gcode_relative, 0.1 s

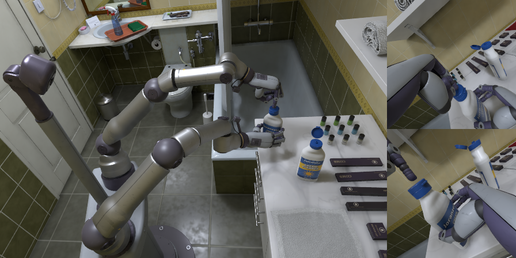R 744 89 105, 65 68 -35, 73 -69 0, 73, tips 17 7 137, 27 97 138, 6 96 138, -15 88 134. L 748 97 235, 28 -11 -95, -89 33 -30, 0, tips 23 -48 89, 22 -51 136, 6 -36 99, -11 -31 88. Camera 382 -668 922, 3 72 -69, 98 -16 -13

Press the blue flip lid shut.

T1 G91 G1 X-0.3 Y-0.5 Z0.1 A0.0 B0.0 C0.0 S75.1
T1 M100 (ring) 0.0 1.0 0.0
T2 G91 G1 X-2.8 Y0.9 Z8.2 A-0.2 B-0.2 C0.0 S0.0
